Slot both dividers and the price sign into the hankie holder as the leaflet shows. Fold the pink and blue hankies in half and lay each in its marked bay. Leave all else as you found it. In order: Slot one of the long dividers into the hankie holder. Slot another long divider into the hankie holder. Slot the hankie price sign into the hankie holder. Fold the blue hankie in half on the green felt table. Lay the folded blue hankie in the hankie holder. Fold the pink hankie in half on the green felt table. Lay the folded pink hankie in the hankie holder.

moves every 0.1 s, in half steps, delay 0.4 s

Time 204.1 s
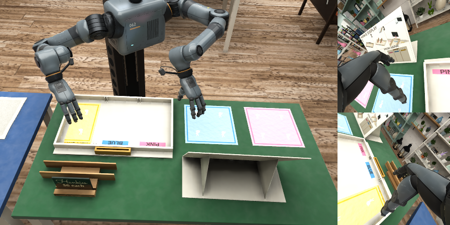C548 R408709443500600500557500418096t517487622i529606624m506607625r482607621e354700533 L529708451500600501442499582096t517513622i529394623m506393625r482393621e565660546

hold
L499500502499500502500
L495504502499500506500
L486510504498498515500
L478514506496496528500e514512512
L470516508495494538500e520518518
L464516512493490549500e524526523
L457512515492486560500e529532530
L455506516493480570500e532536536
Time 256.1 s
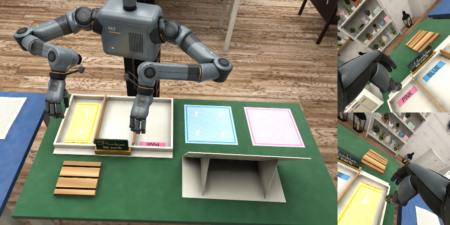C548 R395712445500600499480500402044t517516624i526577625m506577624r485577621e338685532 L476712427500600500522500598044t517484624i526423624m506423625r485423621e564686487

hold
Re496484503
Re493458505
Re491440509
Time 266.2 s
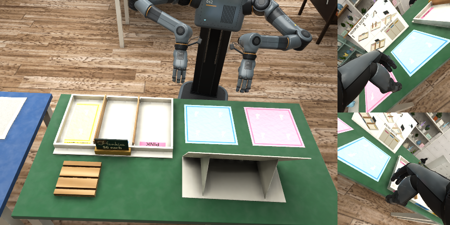C548 R526724513500600504491504400044t517516624i526577625m506577624r485577621e464666604 L596724501501600504516496599044t517484624i526423624m506423625r485423621e683692563

R517562473500492500500 L488564489502498501500e484518500
R509552489500496500500 L495552497
R503542499 L497540501
R500524500 L500522500
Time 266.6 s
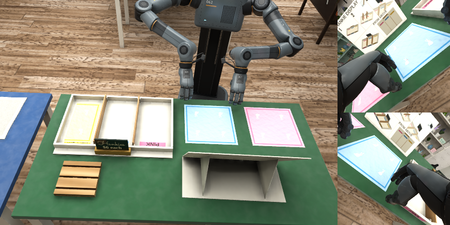C548 R533737501500600508504508400044t517516624i526577625m506577624r485577621e473674590 L590738496501600508511492599044t517484624i526423624m506423625r485423621e673700559

L500508500
hold
hold
hold
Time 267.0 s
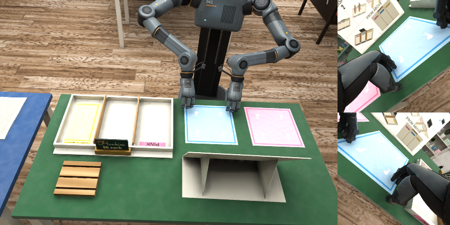C548 R535749498499600509508510401044t517516624i526577625m506577624r485577621e477680587 L588750494501600509510491599044t517484624i526423624m506423625r485423621e671703559

hold
R498504499 L500504500
R497512501 L501512503
R499516502 L501516503
R499512502 L501514503
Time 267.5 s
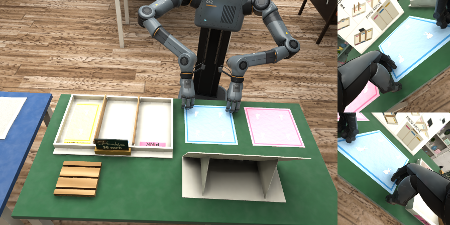C548 R535750498499600509508509401044t517516624i526577625m506577624r485577621e477680587 L588750494501600509510491599044t517484624i526423624m506423625r485423621e671704560

L501512503
R499504497 L501508503
R499506497
Li500500501
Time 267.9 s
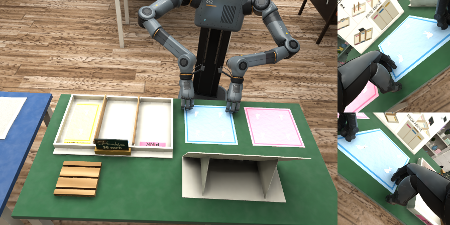C548 R535752498499600509508509401044t517516624i526577625m506577624r485577621e477681587 L588751494501600508510492599044t517484624i526423624m506423624r485423621e671704560

Ri500501500
hold
hold
R499504506i500501500 L501508507
R499506518 L501508519505500498500
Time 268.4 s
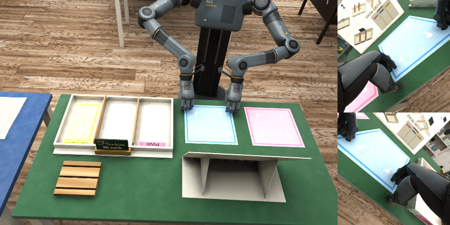C548 R535752498500600508508508401044t517516624i526576625m506577624r485577621e477682587 L588751494501600508510492599045t517484624i526423625m506423625r485423621e671704560

R499506527502502501500 L500508530
R499504531 L499506534
R500504532 L499506534i500505499
R501504531i500497500 L501506531i500506499
R501504531 L503504531
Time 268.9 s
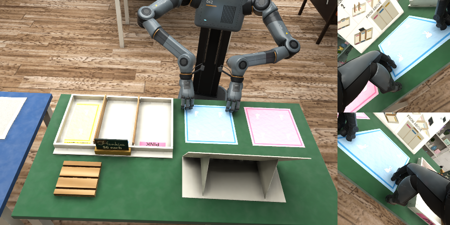C548 R535752500500600508507508401046t517516624i526579625m506577624r485577621e476682588 L589751496501600508510492599046t517484624i527420625m506423625r485423621e671704560

R499504531i500496500 L503502531
R499504531 L501502531i500503500
R501504531 L500502530
R501504531i500497500 L500502530
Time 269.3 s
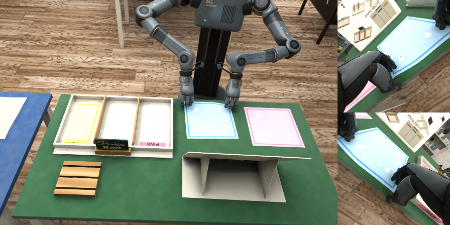C548 R535752506499600508507508401045t517516624i526579625m506577624r485577621e473682591 L588751503501600509510491599045t517484624i526423625m506423625r485423621e673705562

R500504532 L500504530i500499500m500501500
R500504525 L501504523
R499504513 Li500498500
hold
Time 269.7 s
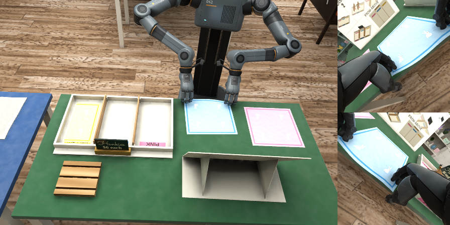C548 R535752512499600508507508401044t517516624i526577625m506577624r485577621e471682595 L588751509501600509510491599043t517484624i526426624m506422625r485423621e675706564

hold
hold
Ri500499499 L501502498
L499494490
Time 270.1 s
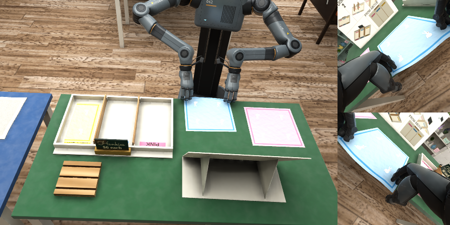C548 R535752516499600509507509401044t517516624i526576625m506577624r485577621e469682597 L588751513501600509510491599044t517484624i526423624m506423625r485423621e676707566

L496488482
L494496478498500499500
Ri500500501 L495510481
L495510488
hold
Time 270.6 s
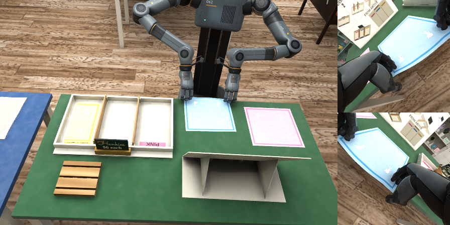C548 R535752516499600509507509401044t517516624i526576624m506577624r485577621e469682597 L589751513501600510510490599044t517484624i526423624m506423625r485423621e676707565

Ri500501500
Li500498501
hold
hold
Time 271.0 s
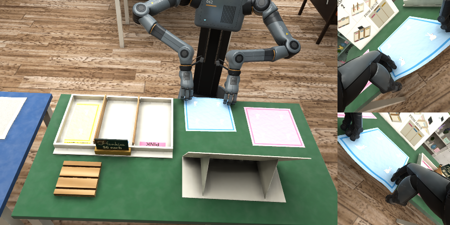C548 R535752516499600509507509401044t517516624i526576625m506577624r485577621e469682597 L587751509502600509510491599044t517484624i526424624m506423625r485423621e674707564

L500504500
Li500497500
hold
Ri500501501
Li500497500
L500504500
Ri500502500 L500504504i500497500
L500504509i500497500
L499504513
L499504518
L500504521
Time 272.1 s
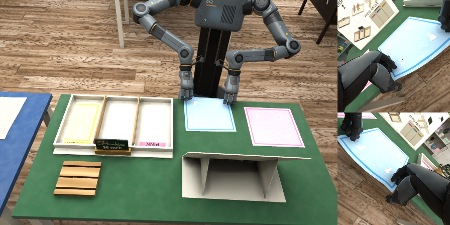C548 R535752516499600509507509401044t517516624i526576625m506577624r485577621e469682597 L587751509501600509510491599044t517484624i526423625m506423625r485423621e674707564

Ri500503500 L501504514i500502500
L501504507i500503500
Li500504500
Li500505500
